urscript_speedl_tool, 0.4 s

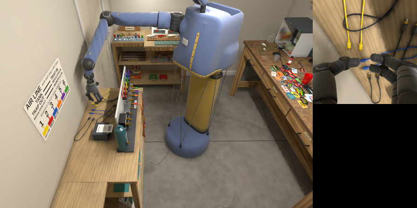R -528 1149 1247, -3 100 -6, 88 0 -47, 23, tips 0 -24 159, 15 22 160, -15 22 160. Base. Camera 2076, 0 69 73, 100 0 0

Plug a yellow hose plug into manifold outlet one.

speedl(in_tool([0.002, -0.004, 0.055, 0.00, -0.01, 0.00]), a=5)
rq_move(216)
set_thumb([0.000, 0.000, 0.000])
set_index([0.000, 0.000, 0.000])
set_middle([0.000, 0.000, 0.000])
set_base([0.000, 0.000, 0.000])
